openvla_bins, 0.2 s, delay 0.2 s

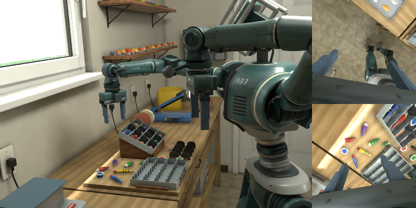R -178 62 1376, 6 97 22, 78 -18 60, 72. L 116 39 845, 5 97 22, -9 -21 97, 110. Base. Camera 603, -5 -97 -22

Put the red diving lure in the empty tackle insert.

118 132 164 129 158 134 167 128 128 128 128 128 128 255 128 128 128
